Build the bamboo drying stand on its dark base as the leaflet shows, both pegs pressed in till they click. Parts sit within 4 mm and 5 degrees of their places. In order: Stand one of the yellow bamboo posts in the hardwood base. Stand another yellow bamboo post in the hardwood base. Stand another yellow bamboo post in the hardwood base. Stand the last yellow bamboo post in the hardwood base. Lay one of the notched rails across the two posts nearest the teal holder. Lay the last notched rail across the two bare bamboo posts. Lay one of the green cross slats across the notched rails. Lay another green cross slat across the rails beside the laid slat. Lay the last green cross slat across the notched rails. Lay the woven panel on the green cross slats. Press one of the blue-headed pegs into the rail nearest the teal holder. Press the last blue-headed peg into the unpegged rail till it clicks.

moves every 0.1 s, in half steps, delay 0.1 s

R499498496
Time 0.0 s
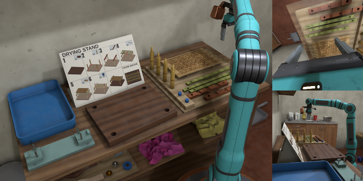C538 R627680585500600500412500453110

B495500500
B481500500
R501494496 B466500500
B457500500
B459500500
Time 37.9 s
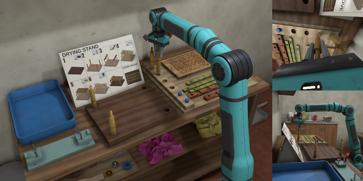C538 R530703579500600500427500568023

R511486379
R511494373
R510498369
R510498369
R510498369
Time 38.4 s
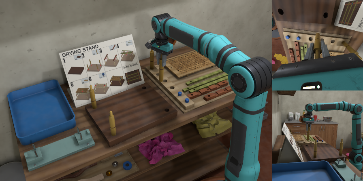C538 R532702550500600500427500568023

R510500371
R510500369
R510498369
R509498373
R509500381
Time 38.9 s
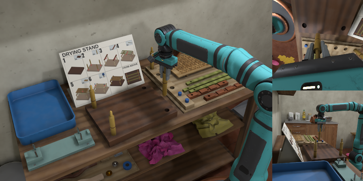C538 R534702519500600500427500568023

R509508402
R507514428
R504520460
R501520481
R500514494
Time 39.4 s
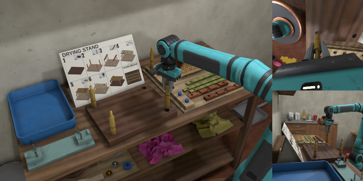C538 R535706504500600500427500568023

R501506498
hold
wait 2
R501502498
R501506498502500501500
R499510498
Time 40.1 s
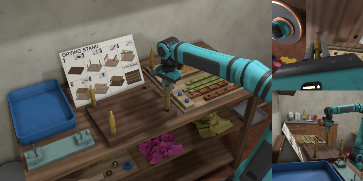C538 R535707504500600500427500568023

R500510500
R502512499
R502512499
R501510498
R499510498
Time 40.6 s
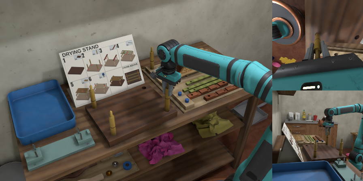C538 R535711504500600500427500568023

R499510498
R502510499
R502510499
R502512499
R499512498
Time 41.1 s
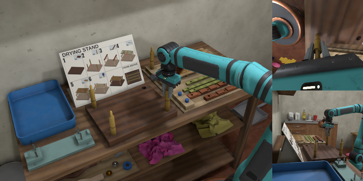C538 R535714504500600500427500568023

R499512498
R502510499
R502510499
R502510499
R499508498
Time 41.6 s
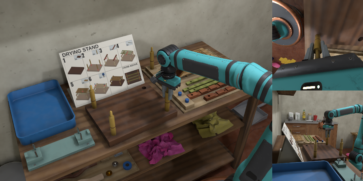C538 R535717504500600500427500568023

R500506500
R500504500
R502502499
hold
hold
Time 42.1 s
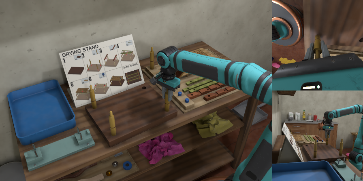C538 R535718504500600500427500568023

R501500498500500500522
hold
hold
hold
R500494500
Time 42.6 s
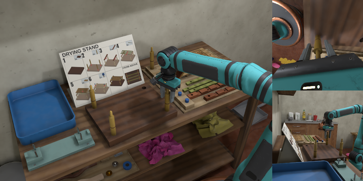C538 R535718504500600500427500568045

R500484500
R502464499
R501442498
R501422498
R501414498
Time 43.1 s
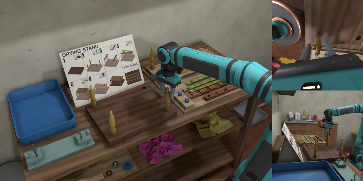C538 R535709504500600500427500568045

R500418508
R498432523500498500500
R493450550
R489466580500496500500
R485480604
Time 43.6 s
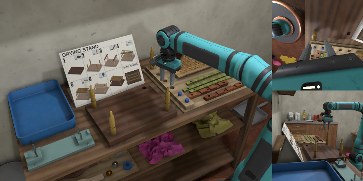C538 R534695513500600500426500567045

R484490616
R483494621500498500500
R484496623502496499500
R484496623
R483496621502498499500
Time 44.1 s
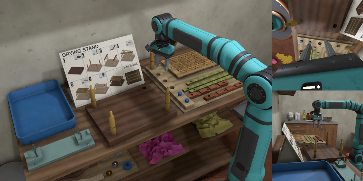C538 R530693541500600500424500565045

R483496621500498500500
R484498623500498500500
R484498623502496499500
R483496621
R483496621502496499500
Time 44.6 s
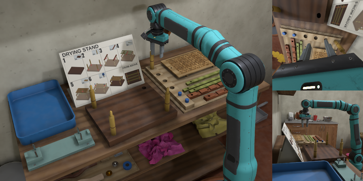C538 R526693570500600500423500564045

R483496621
R484498618501498502500
R484498608501498502500
R487504589
R491514565502498499500
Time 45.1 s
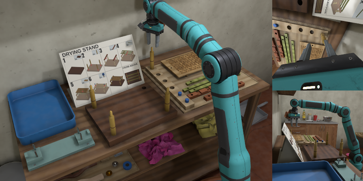C538 R522693595500600500422500562045

R496520538
R498520515
R499516502500500500500
R499508498
R499504498
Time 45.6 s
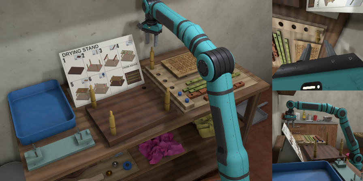C538 R521697602500600500421500562045

hold
hold
hold
R501506498
R501520498
R501546498
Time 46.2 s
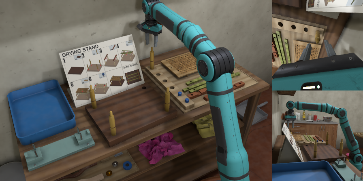C538 R521699602500600500421500562045

R499566498
R499576498
R499572498
R501554498
R501534498
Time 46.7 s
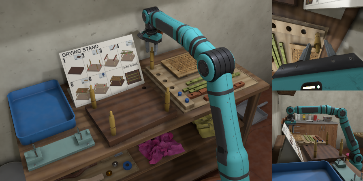C538 R521714602500600500421500562045

R501514498
hold
hold
R499498498500500500460
R499498498500500500460
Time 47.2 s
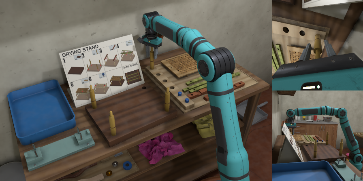C538 R521718602500600500421500562045

R500498500500500500464
hold
hold
R501498498
hold
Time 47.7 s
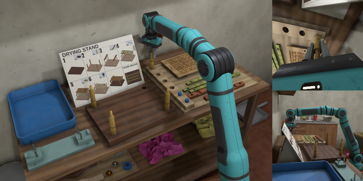C538 R521718602500600500421500562023

hold
R501486498
R501474498
R499450498
R501434496
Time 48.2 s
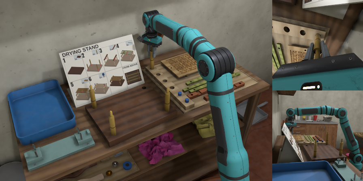C538 R522714602500600500421500562023

R504430482
R507438463500502500500
R512458430500504500500
R515476403500506500500
R510488383
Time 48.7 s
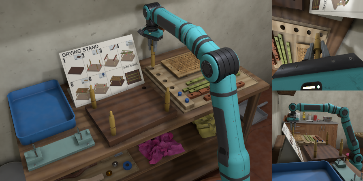C538 R523702591500600500423500563023

R497496376500506500500
R475500376
R457500381500506500500
R443500391
R438502403498504501500
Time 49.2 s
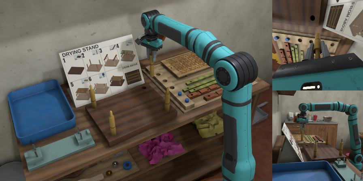C538 R517702563500600501425500567023

R444508424498504501500
R456514446
R476520471
R490520486
R499516496
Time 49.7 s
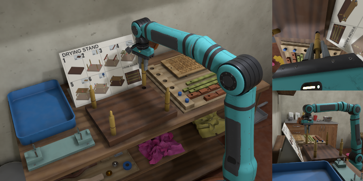C538 R508706552500600500426500568023

hold
R502500499
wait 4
R504496499
hold
hold
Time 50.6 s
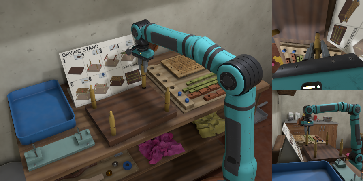C538 R508707552500600500426500568023

R502498499
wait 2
R502500499
R499504498
R499508498501502502500
R501510498
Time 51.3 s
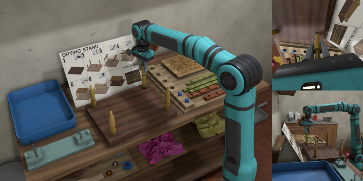C538 R508708552500600500427500568023

R502510499
R502510499
R502510499
R501510498
R501510498
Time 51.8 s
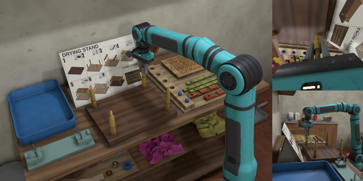C538 R508712552499600500427500568023

R501510498
R502510499
R502510499
R502510499
R501510498
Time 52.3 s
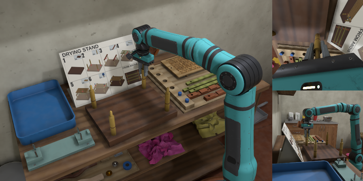C538 R508714552499600500427500568023

R501510498
R502510499
R502510499
R502510499
R501508498
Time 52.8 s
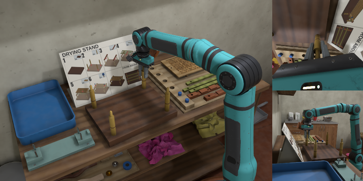C538 R508718552499600500427500568023

R501506498
hold
hold
R502502499499500498522
hold
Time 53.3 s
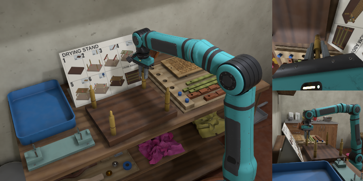C538 R508718552500600500427500568036

R502500499500500500500
hold
R501490498
R501482498
R501464498
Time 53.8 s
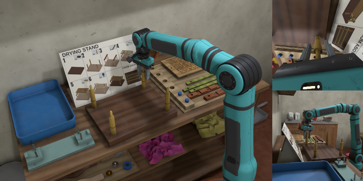C538 R508718552500600500427500568045

R502442499
R500424500
R502414499
R508422498500502500500
R522438496500504500500
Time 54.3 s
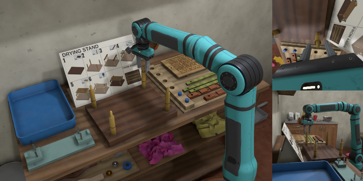C538 R508702552500600500427500569045

R544464494500508500500
R573488493500508500500
R595508491500508500500
R611522489500508500500
R617530489500510500500
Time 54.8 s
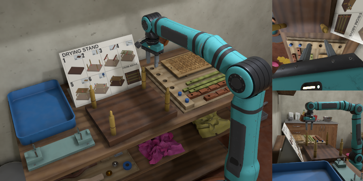C538 R525700550499600500432499573045

R619536488499510498500
R619536488499510498500
R619536486501510498500
R619536486502510499500
R619536488502510499500
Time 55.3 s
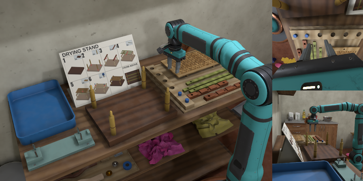C538 R553708548499600500438499579045

R619536488499510498500
R619536488499510498500
R619536488499510498493
R619536488501510498500
R619536488501510498500
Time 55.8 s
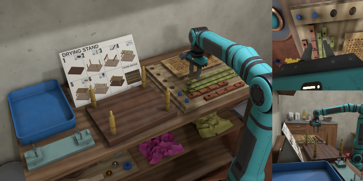C538 R580718545499600500445500583038

R619536488501510498500
R617540489501508498500
R611546489499508498500
R594550489499508498500
R568552492499510498500
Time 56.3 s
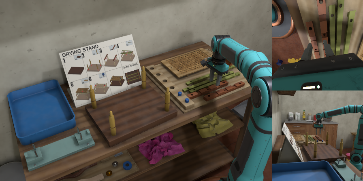C538 R606728543499600500451500587038

R540548495501508498500
R518536499
R506522498
R499510498
hold
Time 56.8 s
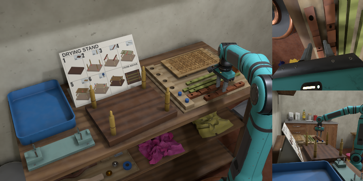C538 R612736542500600500454500589038

hold
hold
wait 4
R499504496
R499512496
R499524496
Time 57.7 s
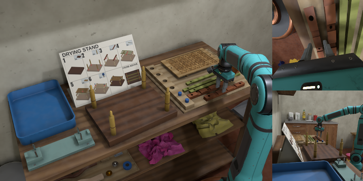C538 R611737542500600500454500589038

R499530498
R499528498
R499520498
R499510498
hold
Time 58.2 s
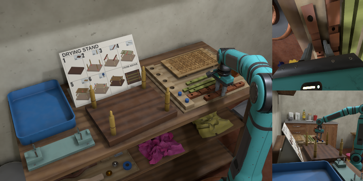C538 R611743542500600500454500589038

hold
R499498498500500500462
hold
hold
hold
